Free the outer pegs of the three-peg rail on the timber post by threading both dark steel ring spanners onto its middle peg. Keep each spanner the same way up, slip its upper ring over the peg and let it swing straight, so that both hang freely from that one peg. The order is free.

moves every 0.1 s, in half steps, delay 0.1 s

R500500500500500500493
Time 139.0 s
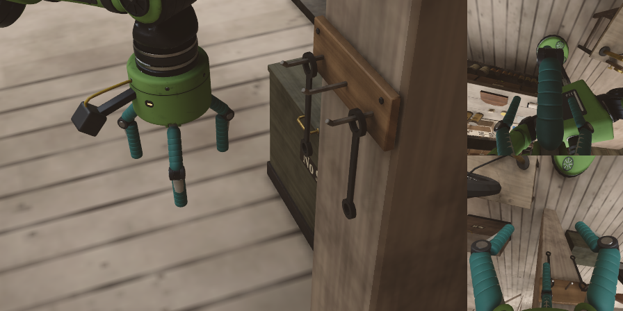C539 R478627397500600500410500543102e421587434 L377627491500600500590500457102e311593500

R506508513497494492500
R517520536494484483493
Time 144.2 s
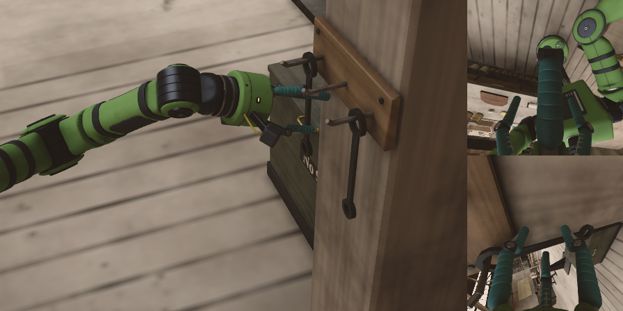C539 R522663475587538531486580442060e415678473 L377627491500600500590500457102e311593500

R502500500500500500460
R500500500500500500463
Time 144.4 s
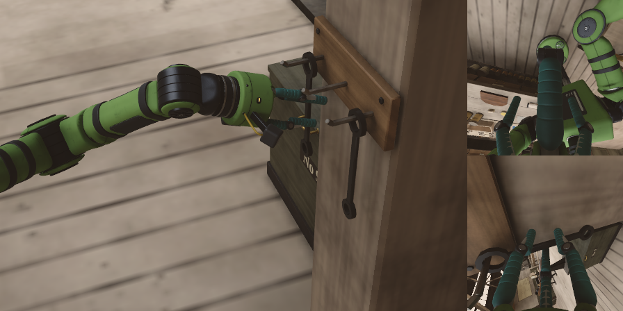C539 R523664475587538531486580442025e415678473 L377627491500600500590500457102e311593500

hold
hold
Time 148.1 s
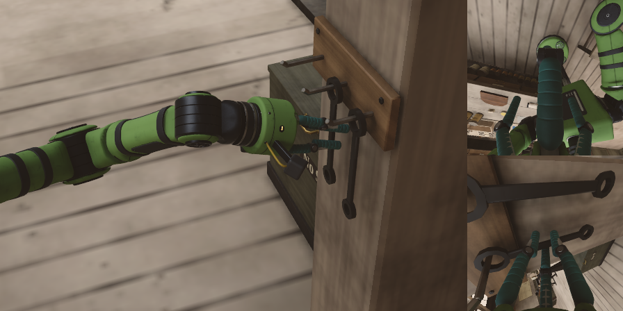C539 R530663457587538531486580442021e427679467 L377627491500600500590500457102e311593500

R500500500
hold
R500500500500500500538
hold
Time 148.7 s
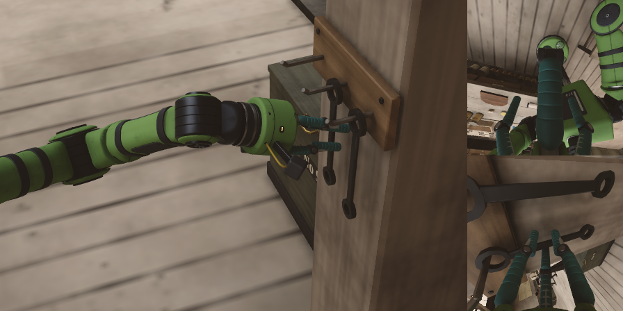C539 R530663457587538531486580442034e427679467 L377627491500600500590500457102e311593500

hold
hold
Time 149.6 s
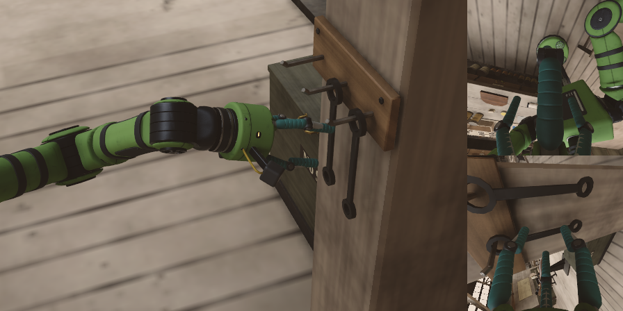C539 R519662451588537531486580442059e424680468 L377627491500600500590500457102e311593500

R505498413e548476482
R520500419e551454488
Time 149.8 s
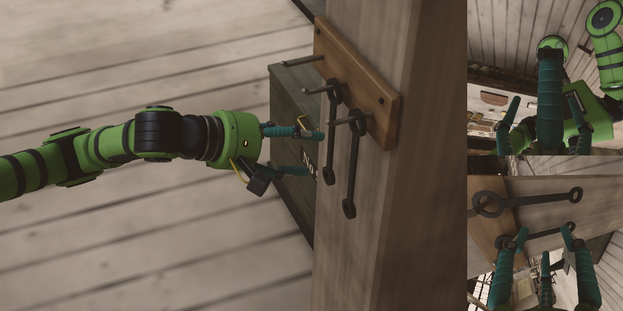C539 R517662445588537531486580442060e426680467 L376627491500600500590500457102e311593500

R523500441e540450495
R515500462e528464495
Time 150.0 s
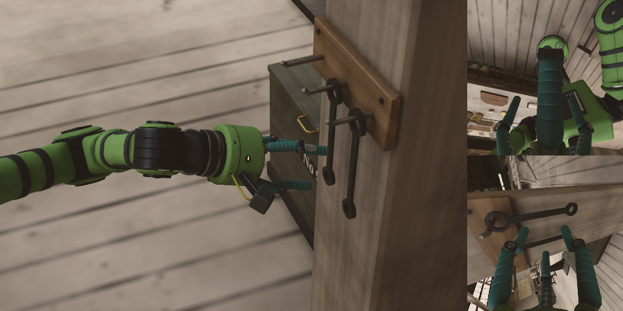C539 R519662437587537531486580442059e430677466 L377627491500600500590500457102e311593500

Re512482499
hold
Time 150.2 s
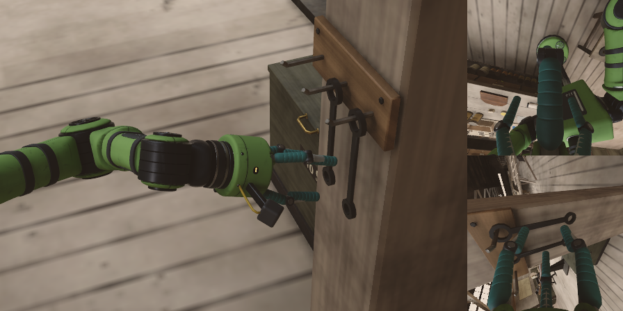C539 R521662433587538531486580442059e433673465 L377627491500600500590500457102e311593500

R500500500
hold
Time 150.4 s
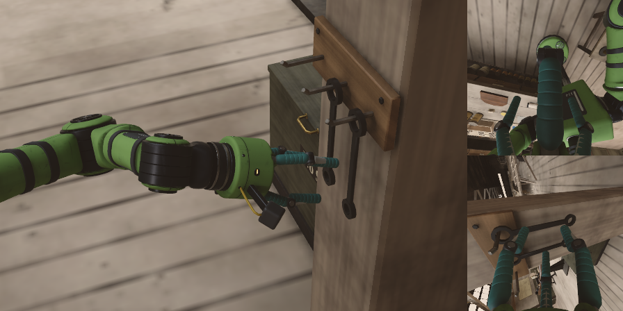C539 R521662432587538531486580442059e434672465 L377627491500600500590500457102e311593500

hold
hold
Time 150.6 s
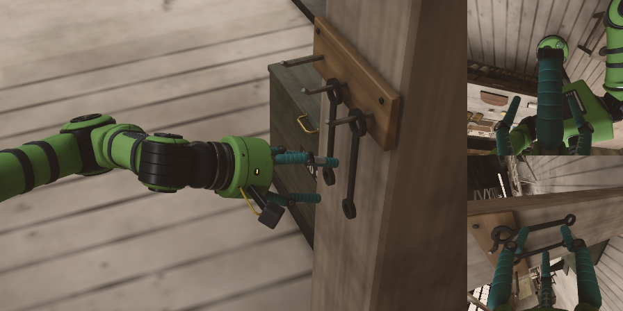C539 R521662432587538531486580442059e434672465 L377627491500600500590500457102e311593500

R527504509e503476506
R555508518e508470503
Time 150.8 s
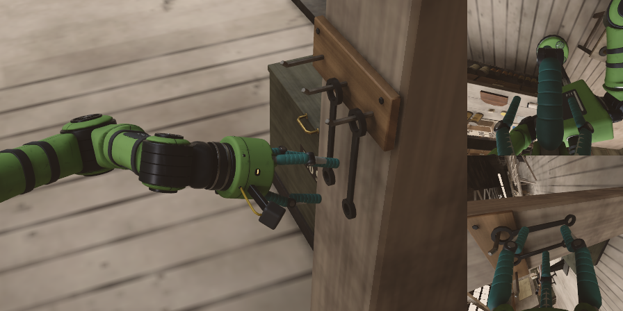C539 R521662432587538531486580442060e434672465 L377627491500600500590500457102e311593500

R569510524e512478499
R565512522e515492490
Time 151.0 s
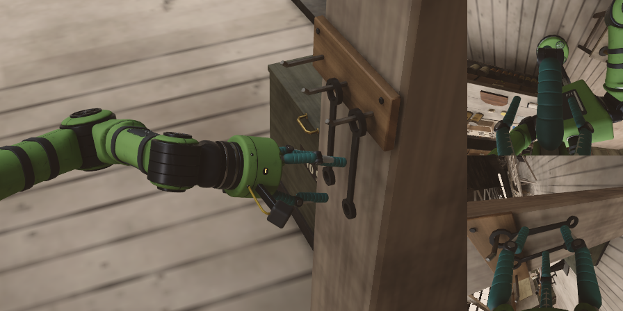C539 R525662434587538531486580442059e435669465 L377627491500600500590500457102e311593500

R550508516
R533504510
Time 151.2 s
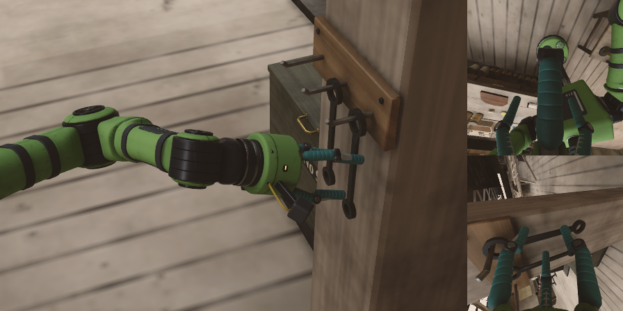C539 R532663436587538531486580442059e436668464 L377627491500600500590500457102e311593500

R517500504
hold
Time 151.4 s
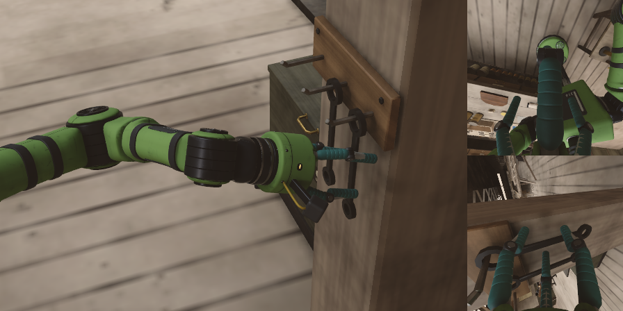C539 R536664437587538531486580442060e437667464 L377627491500600500590500457102e311593500

hold
R500500500500500500460
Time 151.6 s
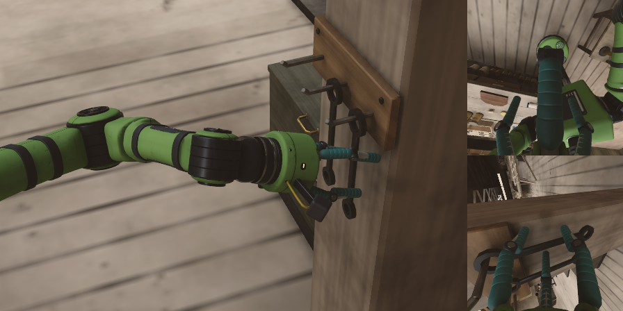C539 R536664437587538531486580442060e438667463 L377627491500600500590500457102e311593500

R500500500500500500460
R500500500500500500460
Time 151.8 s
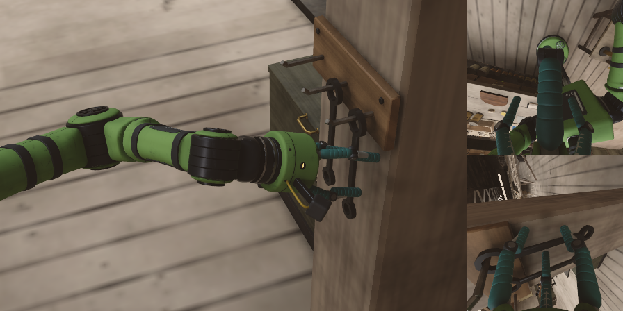C539 R536664437587538531486580442054e438667463 L377627491500600500590500457102e311593500

R500500500500500500466
hold
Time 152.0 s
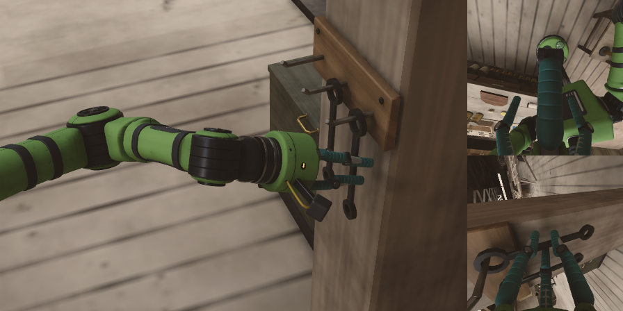C539 R536664438587538531486580442022e438667463 L377627491500600500590500457102e311593500

hold
hold
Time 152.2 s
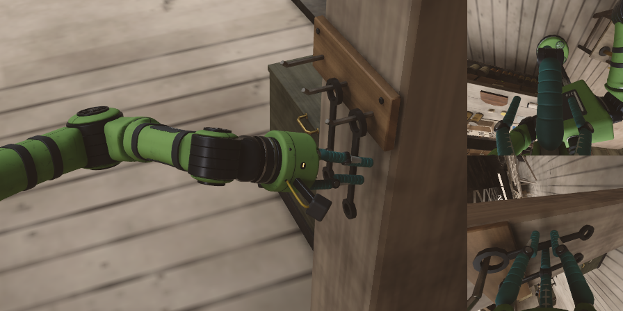C539 R536664438587538531486580442022e438667463 L377627491500600500590500457102e311593500

hold
R494492497
R483486494
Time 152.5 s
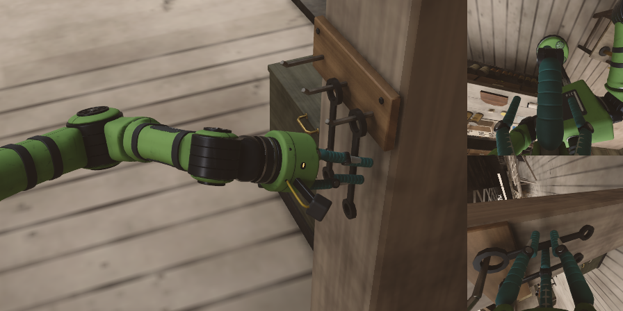C539 R536664438587538531486580442021e438667463 L377627491500600500590500457102e311593500

R464482488
R445486482
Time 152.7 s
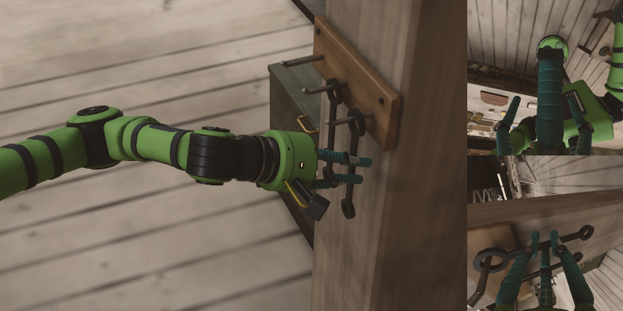C539 R535663437587538531486580442021e437667464 L377627491500600500590500457102e311593500

R431490476
R427496477e476494521
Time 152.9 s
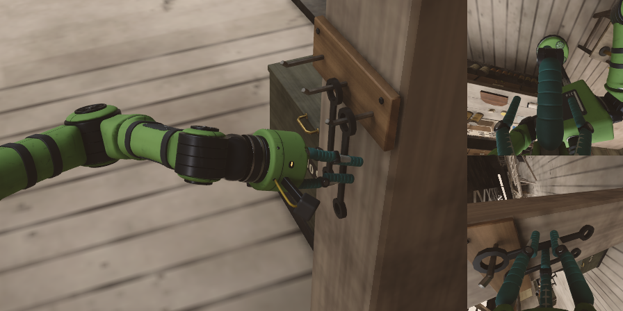C539 R531662435587538531486580442021e436667465 L377627491500600500590500457102e311593500

R432498486500500500500e471478528
R442500503e465480530
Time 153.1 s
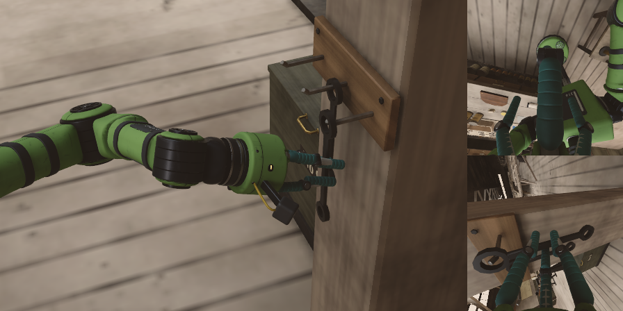C539 R524661433588537531486580442021e434667466 L377627491500600500590500457102e311593500

R454500536e452490534
R464500565
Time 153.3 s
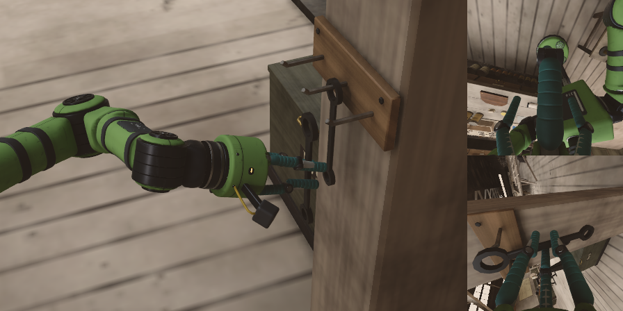C539 R518661433588537531486580442021e431665469 L377627491500600500590500457102e311593500

R476500584
R486500582
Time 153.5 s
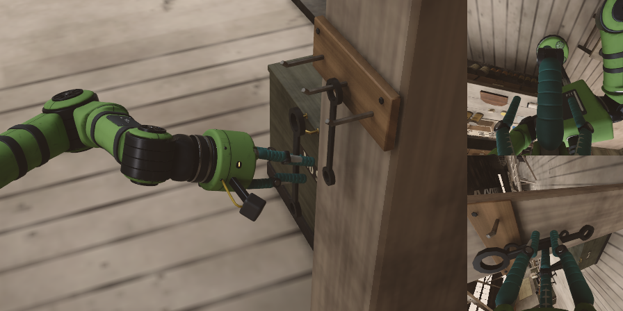C539 R515661438587538531486580442021e425665473 L377627491500600500590500457102e311593500

R500500564
R511500541
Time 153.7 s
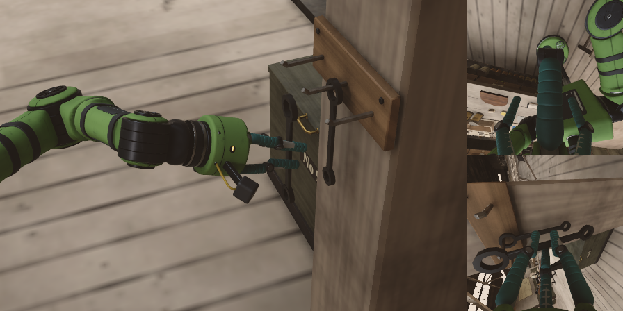C539 R513661447587538530486580442021e417666477 L377627491500600500590500457102e311593500

R512500517
hold
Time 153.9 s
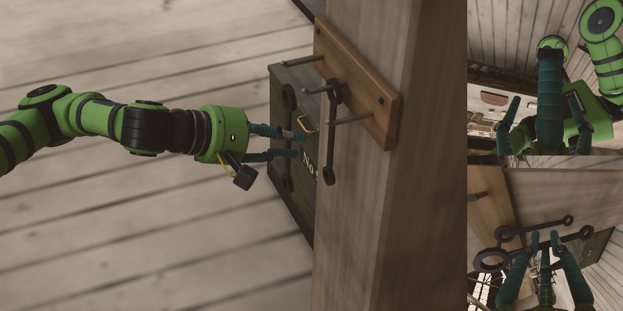C539 R513661450587538530486580442021e416666477 L377627491500600500590500457102e311593500

hold
R498498500
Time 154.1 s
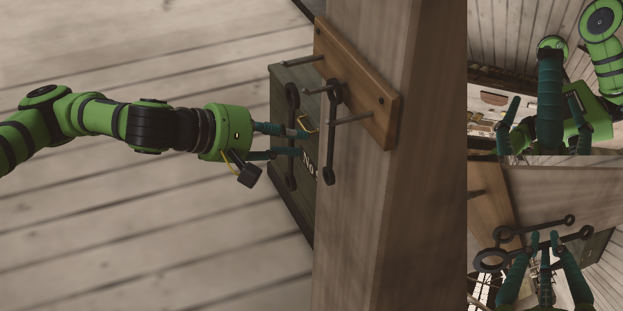C539 R515661451587538531486580442021e416666477 L377627491500600500590500457102e311593500

hold
hold
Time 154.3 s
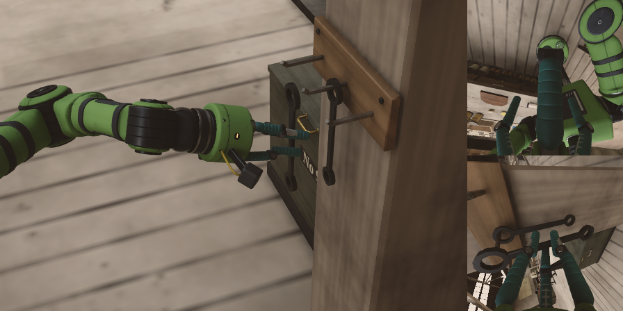C539 R514661451587538531486580442021e416666477 L377627491500600500590500457102e311593500

hold
R513498505
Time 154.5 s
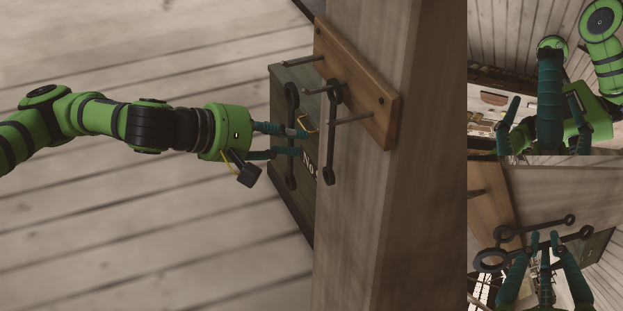C539 R514661451587538531486580442021e416666477 L377627491500600500590500457102e311593500

R523498509
R532498512
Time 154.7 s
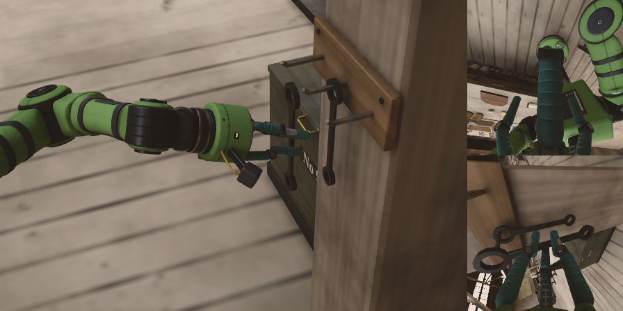C539 R516661451587538531486580442021e417665477 L377627491500600500590500457102e311593500

R534500514
R532502512
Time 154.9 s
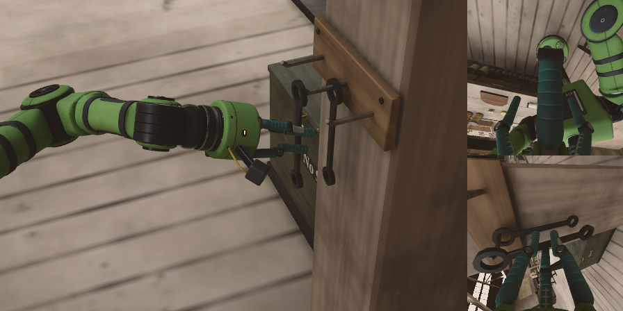C539 R518661452587538531486580442021e418665476 L377627491500600500590500457102e311593500

R528506511
R517512504
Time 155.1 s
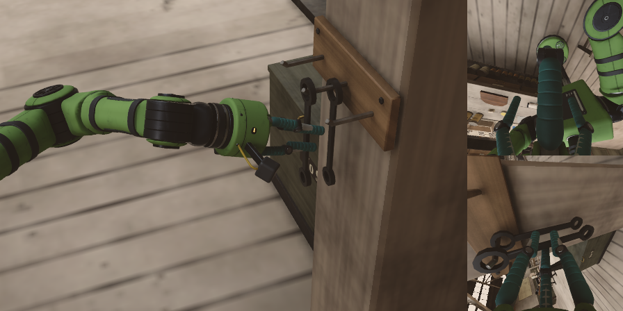C539 R521661454587538531486580442021e419665476 L377627491500600500590500457102e311593500

R508518501
R502514500
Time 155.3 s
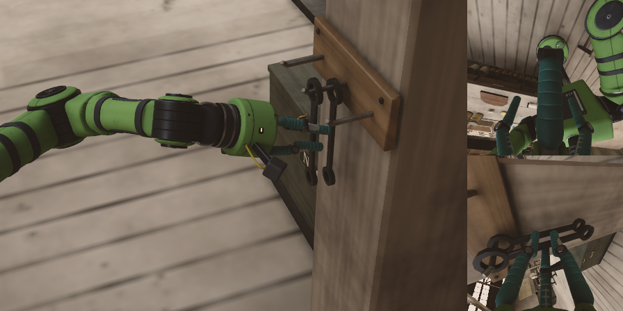C539 R523662454587538531486580442021e420666475 L377627491500600500590500457102e311593500

hold
hold
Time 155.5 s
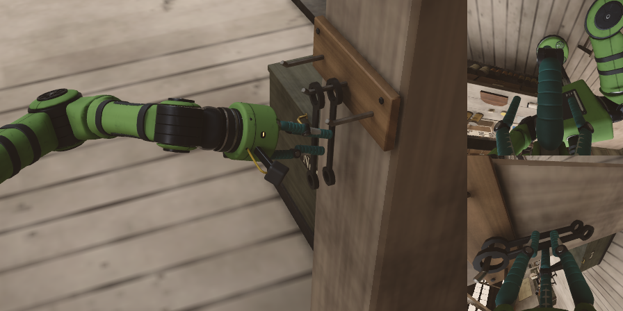C539 R524664454587538531486580442021e420667475 L377627491500600500590500457102e311593500

R500500500500500500538
hold
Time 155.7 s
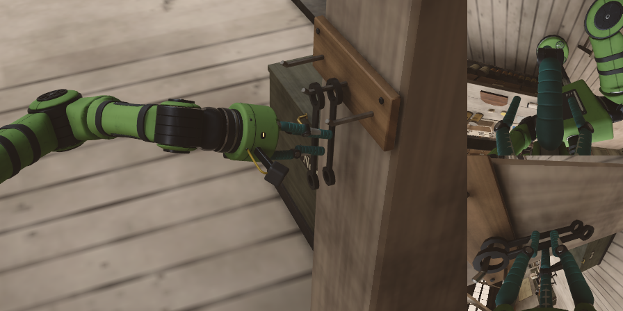C539 R524664454587538531486580442021e420667475 L377627491500600500590500457102e311593500

hold
hold
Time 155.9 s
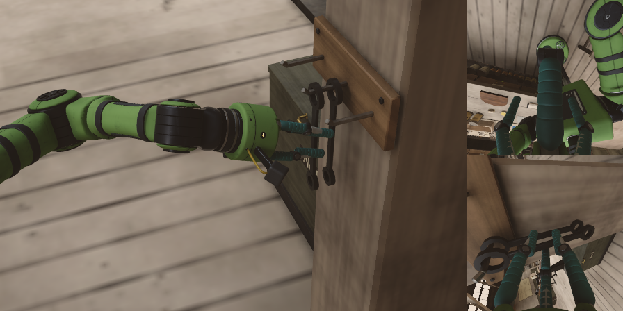C539 R524664454587537531486580442038e420667475 L377627491500600500590500457102e311593500

hold
hold
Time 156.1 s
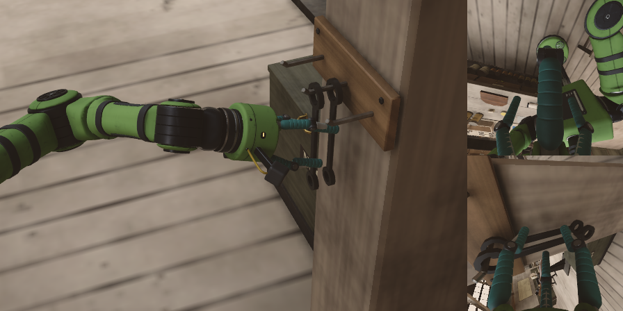C539 R524664454587537531486580442059e420667475 L377627491500600500590500457102e311593500

R496500498
R479500494
R458500487
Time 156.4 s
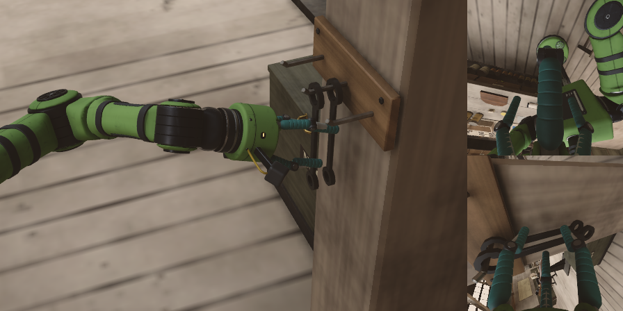C539 R524664454588537531486580442059e420667475 L377627491500600500590500457102e311593500

R431500476
R412500468
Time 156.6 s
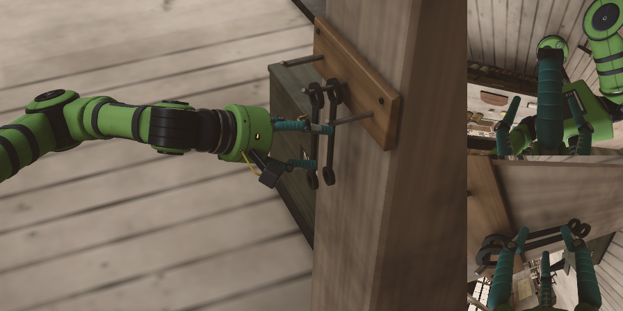C539 R520664453588537531486580442059e418667476 L377627491500600500590500457102e311593500

R401500466
R405500467
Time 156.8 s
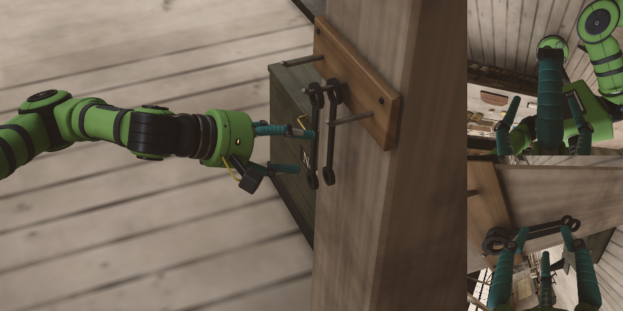C539 R513664450588537531486580442059e414668477 L377627491500600500590500457102e311593500

R424500475
R449502482
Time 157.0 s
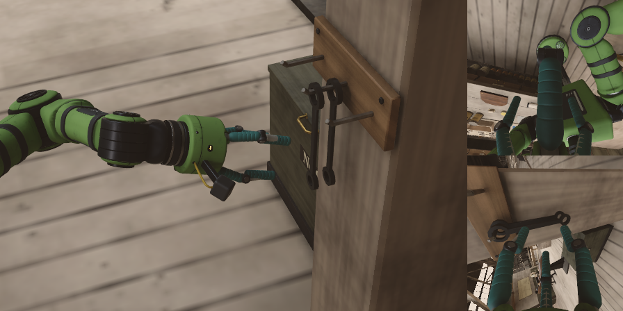C539 R503664447588537531486581442059e410669478 L377627491500600500590500457102e311593500

R475502491
hold
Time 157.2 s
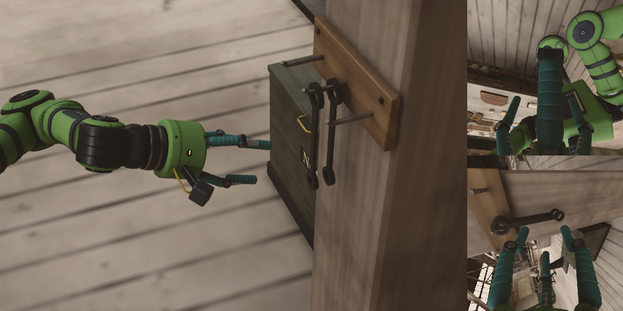C539 R497664445588537531486580442059e407669479 L377627491500600500590500457102e311593500

hold
hold
